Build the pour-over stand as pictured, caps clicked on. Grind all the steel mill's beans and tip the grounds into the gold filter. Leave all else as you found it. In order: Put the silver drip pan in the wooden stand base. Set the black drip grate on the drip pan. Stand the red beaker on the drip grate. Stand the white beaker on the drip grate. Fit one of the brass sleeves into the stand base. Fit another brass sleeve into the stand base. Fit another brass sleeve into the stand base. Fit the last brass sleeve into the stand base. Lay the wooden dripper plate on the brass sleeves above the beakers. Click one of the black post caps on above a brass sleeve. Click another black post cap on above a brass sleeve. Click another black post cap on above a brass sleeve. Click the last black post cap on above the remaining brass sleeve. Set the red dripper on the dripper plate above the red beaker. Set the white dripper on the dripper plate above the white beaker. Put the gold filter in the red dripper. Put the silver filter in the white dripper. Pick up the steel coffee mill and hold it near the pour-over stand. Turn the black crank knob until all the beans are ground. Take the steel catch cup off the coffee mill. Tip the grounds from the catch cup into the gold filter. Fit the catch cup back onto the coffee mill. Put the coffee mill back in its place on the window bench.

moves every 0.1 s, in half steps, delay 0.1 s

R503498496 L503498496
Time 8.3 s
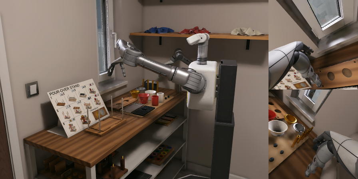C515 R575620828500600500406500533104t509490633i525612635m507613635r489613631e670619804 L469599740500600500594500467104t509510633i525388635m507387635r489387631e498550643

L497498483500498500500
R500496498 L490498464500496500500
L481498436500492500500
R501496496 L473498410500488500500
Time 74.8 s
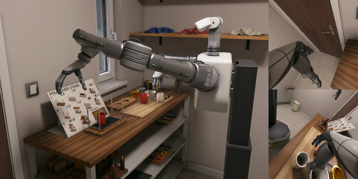C515 R553633763500600500447499415069t512509634i526594635m507594635r489544571e639574743 L425573549500600500591500542104t509510633i525388635m507387635r489387631e502526490

R515512505
R506506499
R503504496
R503502496
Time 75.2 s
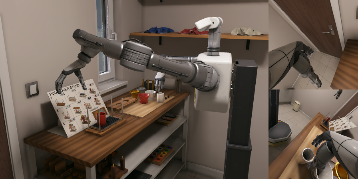C515 R556636765500600500447500415069t512509634i526594635m507594635r489544571e640574743 L425573549500600500591500542104t509510633i525388635m507387635r489387631e502526490

R502502498
hold
hold
R501498496
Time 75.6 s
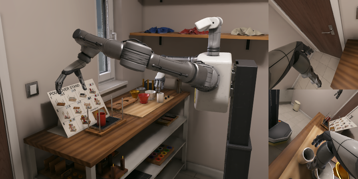C515 R556636765500600500447500415069t512509634i526594635m507594635r489544571e640575743 L425573549500600500591500542104t509510633i525388635m507387635r489387631e502526490

hold
hold
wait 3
R501498494
hold
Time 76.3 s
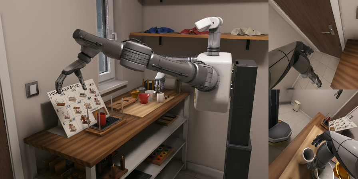C515 R556637765500600500447500415069t512509634i526594635m507594635r489544571e640575743 L425573549500600500591500542104t509510633i525388635m507387635r489387631e502526490

hold
hold
R501514496
R501532494
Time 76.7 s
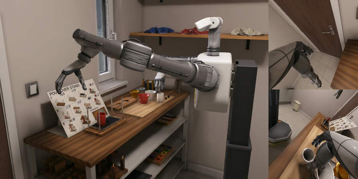C515 R556637764500600500447500415069t512509634i526594635m507594635r489544571e640575743 L425573549500600500591500542104t509510633i525388635m507387635r489387631e502526490

R501542494
R501540496
R501532496
R503518496
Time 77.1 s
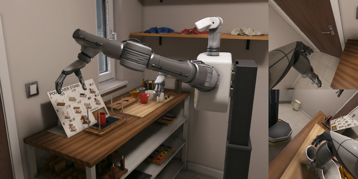C515 R556646763500600500447500415069t512509634i526594635m507594635r489544571e639581742 L425573549500600500591500542104t509510633i525388635m507387635r489387631e502526490

hold
hold
R500498498t500501500i500498500m500498500
R500498498t501505500i500495500m500495500
